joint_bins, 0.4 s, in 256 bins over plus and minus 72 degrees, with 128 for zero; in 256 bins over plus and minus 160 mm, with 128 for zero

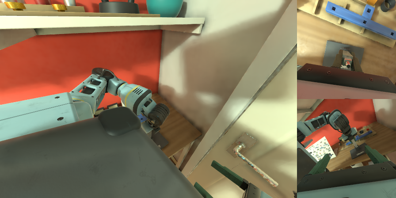R joints 101 48 -108 136 -5 -1 -83, 299 23 268, 0 98 -22, 94 -8 -33, 110. L joints 98 62 -105 133 -113 96 -17, 323 328 115, 0 34 -94, 100 -1 -1, 24. Torso joints 480. Base. Head 51 39. Camera 115 67 614, 49 61 -63, 78 -63 0

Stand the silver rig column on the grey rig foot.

128 128 128 128 128 128 128 255 126 127 127 127 126 126 128 2 128 128 128 128 128 128
